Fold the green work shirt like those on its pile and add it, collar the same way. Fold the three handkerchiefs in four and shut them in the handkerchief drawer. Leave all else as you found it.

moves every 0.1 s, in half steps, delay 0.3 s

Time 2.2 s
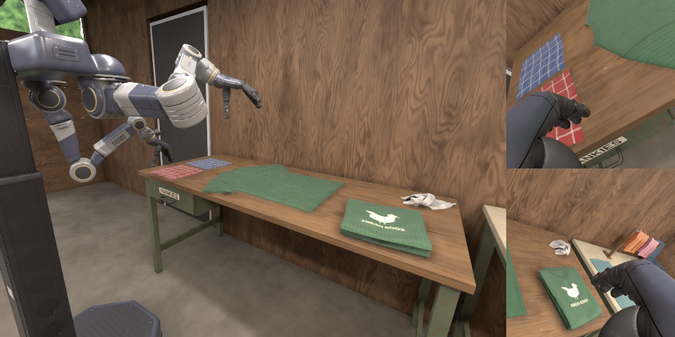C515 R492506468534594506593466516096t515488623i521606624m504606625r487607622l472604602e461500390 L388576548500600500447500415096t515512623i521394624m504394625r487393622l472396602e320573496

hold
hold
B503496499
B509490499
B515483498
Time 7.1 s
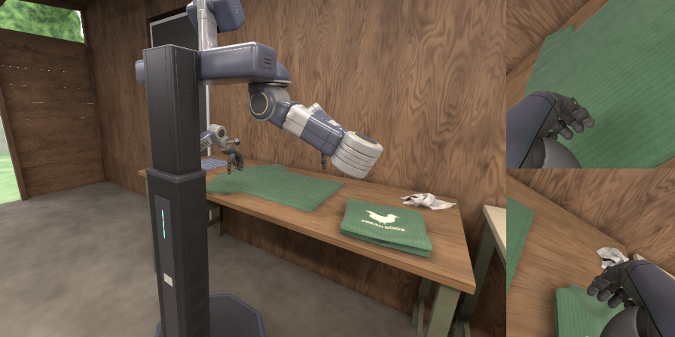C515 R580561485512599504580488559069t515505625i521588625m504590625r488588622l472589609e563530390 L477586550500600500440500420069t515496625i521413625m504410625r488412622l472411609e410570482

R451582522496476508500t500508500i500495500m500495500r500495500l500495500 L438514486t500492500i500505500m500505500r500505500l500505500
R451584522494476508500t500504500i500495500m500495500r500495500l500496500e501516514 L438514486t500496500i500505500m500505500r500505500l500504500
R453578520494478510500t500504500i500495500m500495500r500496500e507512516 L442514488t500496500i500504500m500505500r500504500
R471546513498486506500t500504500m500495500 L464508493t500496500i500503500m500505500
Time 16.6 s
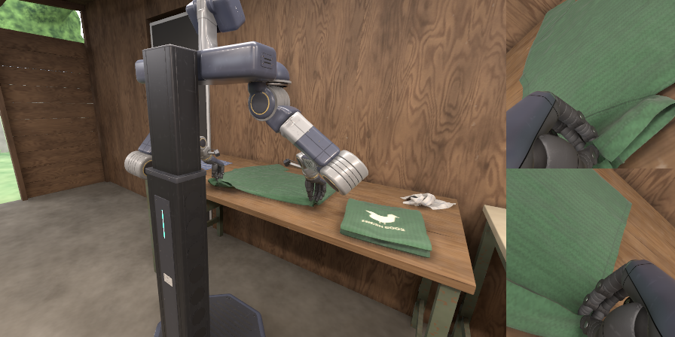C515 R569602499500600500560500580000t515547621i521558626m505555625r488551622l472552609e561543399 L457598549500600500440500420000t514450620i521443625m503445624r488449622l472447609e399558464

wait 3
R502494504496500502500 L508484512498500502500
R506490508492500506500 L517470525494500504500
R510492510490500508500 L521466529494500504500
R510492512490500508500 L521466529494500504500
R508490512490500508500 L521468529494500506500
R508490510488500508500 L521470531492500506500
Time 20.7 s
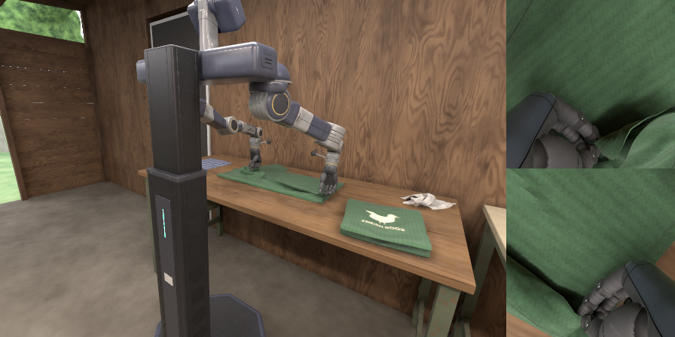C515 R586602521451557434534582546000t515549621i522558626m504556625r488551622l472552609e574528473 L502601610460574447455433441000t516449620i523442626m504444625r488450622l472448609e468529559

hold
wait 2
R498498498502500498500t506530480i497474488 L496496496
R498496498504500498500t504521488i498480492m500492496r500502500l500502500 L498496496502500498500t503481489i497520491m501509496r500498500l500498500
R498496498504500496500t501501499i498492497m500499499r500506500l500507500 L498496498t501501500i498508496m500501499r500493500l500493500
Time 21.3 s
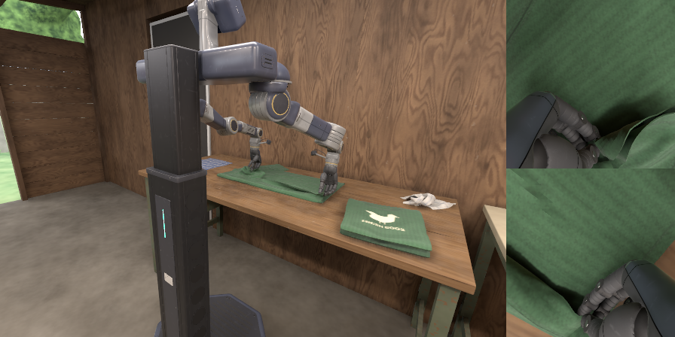C515 R586602521451557434535582546000t515549621i522558626m504556625r488551622l472552609e574528473 L502601610460575447455433440000t516449620i523442626m504444625r488450622l472448609e468529559

R498496500504500496500t500487503i498501499m500503500r500508500l500507500 L496498494502500498500t500515504i498500499m500497500r500491500l500491500
R498496500504500496500t500481504i498506499m500508500r500509500l500508500 L496496496504500498500t500521505i499495499m500492500r500489500l501492500
R498496498504500496500i499503499m500504500r500504500 L498500496504500498500t500520505i499497499m500495500r500495500l501495500
R500498498506500496500t500488501i500507500m500507500r500507500l500508500e508494492 L498498498502500498500t500514502i500493500m500493501r500493500l500492500
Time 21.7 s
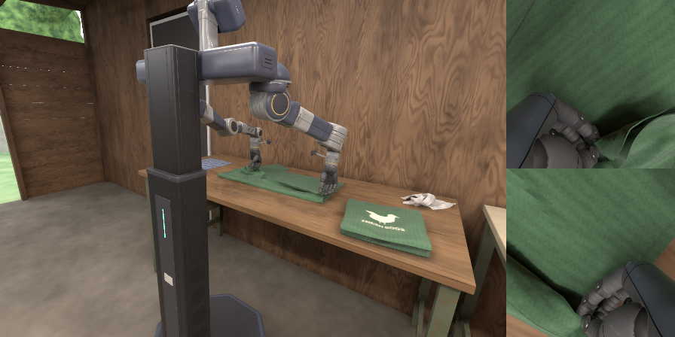C515 R586601521452560436536580548000t515548621i522558626m504556625r488554622l472557609e575528470 L503601610461575448455434440000t515450620i522442626m504444625r488446622l472444609e468531558

R500498498t500496500i500504500m500503500r500505500l500505500 L496498498502500498500t500504500i500496500m500497500r500496500l500494500
R498496500504500498500t500495500i500506500m500506500r500507500l500507500 L496496498502500496500t500503499i500494500m500495500r500494500l500493500
R498496500506500496500t500497500 L498498496502500496500i500497500m500497500l500497500
R500496500506500496500t500495500i500506500m500506500r500506500l500506500 L498498496504500498500t500505500i500495500m500494500r500494500l500495500
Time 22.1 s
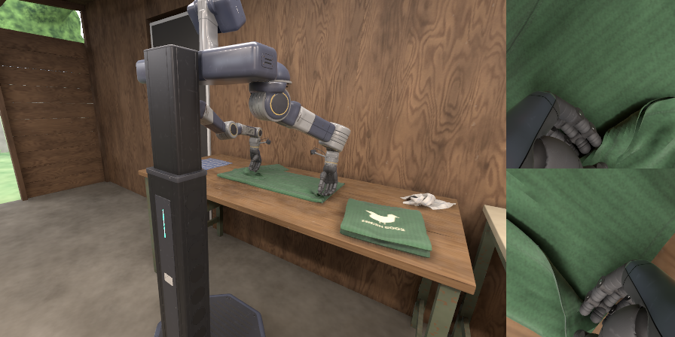C515 R586601522454564438538577551021t515528624i521564625m504564625r488564622l472566609e577527467 L503601610462577450453437438023t515473625i521436625m504435625r488435622l472433609e468535556

R500496500504500496500i500503500r500504500 L498498496i500496500m500496500l500496500
R498496500504500496500t500494500i500505500m500505500r500506500l500505500 L498498498502500498500t500506500i500494500m500495500r500495500l500494500
R498496500504500496500t500496500r500504500 L498498498502500498500t500504500
R498496500504500496500t500494500i500506500m500505500r500505500l501505500 L498498498504500498500t500505500i500495500m500495500r500495500l500495500
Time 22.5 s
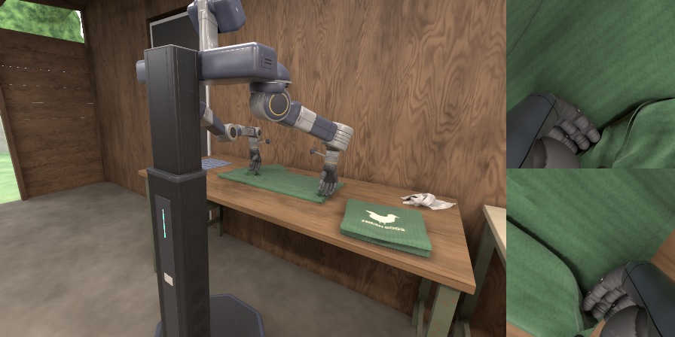C515 R586601522456567441540574554032t515524624i521570625m504570625r488571622l472573609e578527465 L503601610463579451452439437032t515477624i521430625m504429625r488429622l472427609e467538554

R500498498504500496500
R500498498l500503500 L498498498502500498500
hold
hold
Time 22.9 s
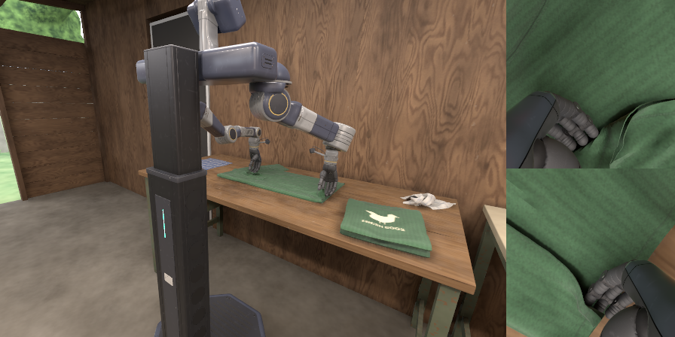C515 R587601522458571443542571556043t515518624i521576625m504576625r488577622l473578609e579527462 L503601611464581453452441435043t515482624i521424625m504424625r488424622l472422609e467540553

hold
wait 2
R496498498 L496496496
L494496496
L496498496
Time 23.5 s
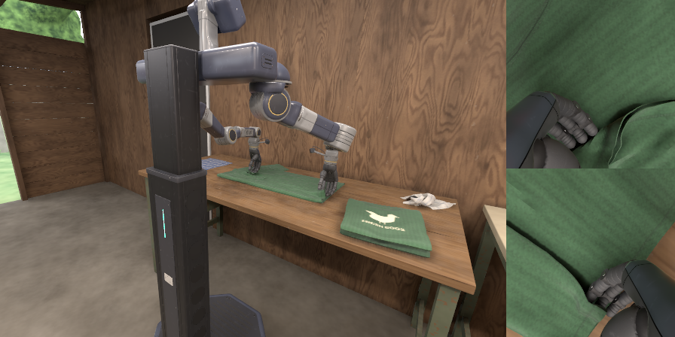C515 R587601523458571443543571556045t515517624i521577625m504577625r488577622l472579609e579527462 L503601611465581453451441435045t515483624i521423625m504423625r488423622l472421609e467540552

hold
hold
R504498504504500498500 L492496498512500490500
R510498512506500496500 L484494495523500481500
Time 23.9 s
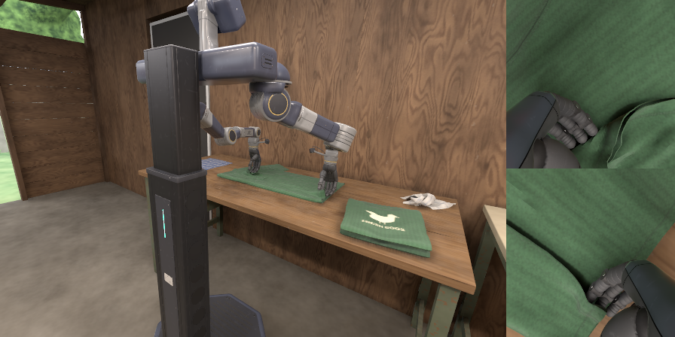C515 R587601522458571443543571556045t515517624i521577625m504577625r488577622l472579609e579527462 L503601610465581453451441435045t515483624i521423625m504423625r488423622l472421609e467541552

R511496516506500496500 L480494493527500479500
R509496518506500494500 L484494495529500481500
R511496516508500494500 L488496500527500481500
R513496517508500494500 L490498504525500481500
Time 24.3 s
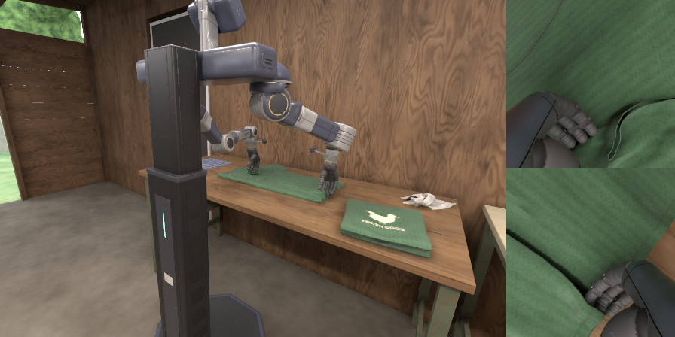C515 R589600526459574446544568559045t515517624i521577625m504577625r488577622l472579609e579527463 L501600610476592468445460427045t515483624i521423625m504423625r488423622l472421609e462553543

R513494517510500492500 L494498506525500481500
R511492518510500490500 L498500508525500481500e483526461
R513492519512500490500 L503502514525500481500
R513492519514500491500 L507502518523500483500
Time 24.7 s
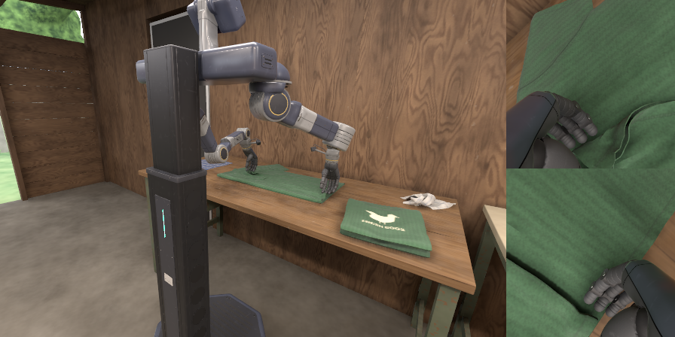C515 R592600530463579451547561563045t515517624i521577625m504577625r488577622l472579609e579527464 L500600612490599487441483421045t515483624i521423625m504423625r488423622l472421609e456563533

R513490519514500489500 L511504522521500485500
R513488519516500489500 L515506525519500487500
R513488521516500489500 L517506527516500489500
R515486521516500489500e506492494 L519506531512498490500
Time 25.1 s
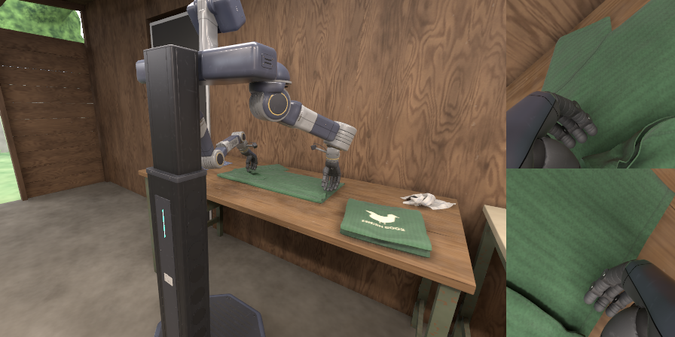C515 R596598535470587460552550569045t515517624i521577625m504577625r488577622l472579609e580526462 L503601618503600503440504420045t515483624i521423625m504423625r488423622l472421609e453566527

R515484523514500489500 L521506533510500492500
R515482523514500489500 L521504535508500492500
R515480523516500489500 L523502535
R517478523516500489500 L523500533504500498500
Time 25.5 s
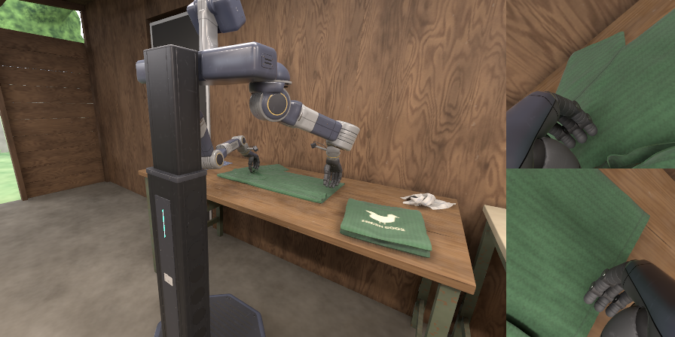C515 R600596540478593470556537574045t515517624i521577625m504577625r488577622l472579609e581525460 L508602625509599512440515421045t515483624i521423625m504423625r488423622l472421609e454566529

R517478521514500489500 L523494531
R515476521514500491500 L523488529500500500500
R513476521514500491500 L523480527
R513476521514500489500 L521474523
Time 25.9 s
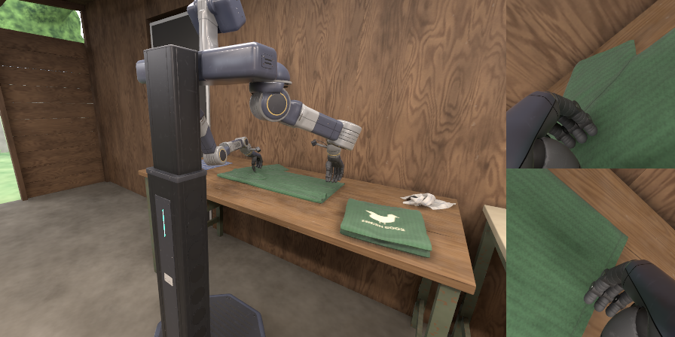C515 R604592545485597480558525578045t515517624i521577625m504577625r488577622l472579609e582525458 L512602632511598514441518421045t515483624i521423625m504423625r488423622l472421609e457561535

R513476519514500489500 L521462519
R513476517516500489500 L519454515
R511476516516500489500e504492494 L520448511
R509476516516500489500e504492494 L520444509
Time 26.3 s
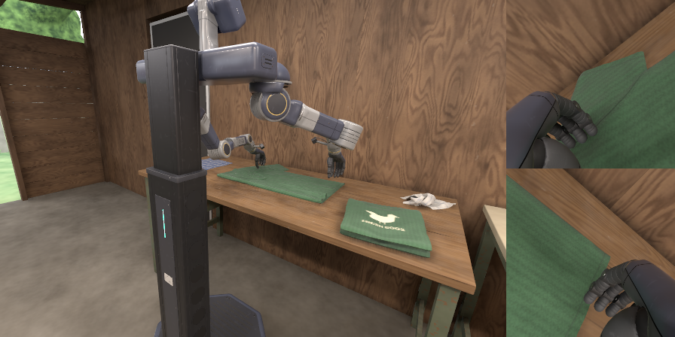C515 R608586551494600492559510580045t515517624i521577625m504577625r488577622l472579609e582524457 L518596638511598514441517421045t515483624i521423625m504423625r488423622l472421609e461555541

R509474514517500487500e502500494 L518440507
R508478512514502489500 L516442505
R504486508508500494500 L510462502
R500496502504500498500 L502486500
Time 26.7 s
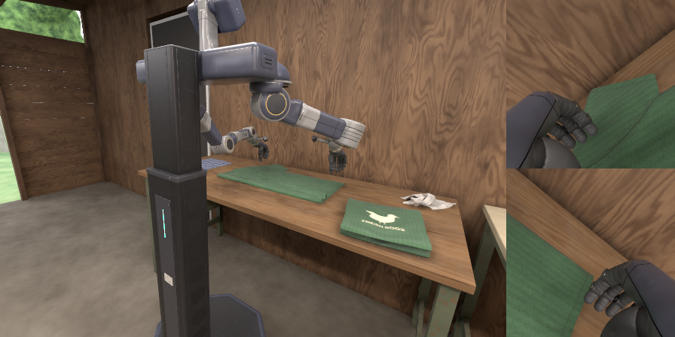C515 R611582555502600503560496580045t515517624i521577625m504577625r488577622l472579609e583523454 L522585640511598514441517421045t515483624i521423625m504423625r488423622l472421609e465550545

hold
R498498498
hold
hold
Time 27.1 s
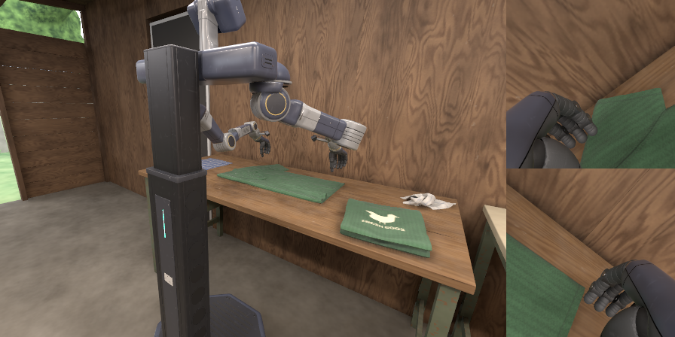C515 R612580556505600507560491580045t515517624i521577625m504577625r488577622l472579609e583524453 L524580641511598514441517421045t515483624i521423625m504423625r488423622l472421609e466548546

L496498496
R496500496 B501500500
R494500494 L494500494 B503500500
R492500492 L494498492 B505500500
R492498490 L492500490 B506500500
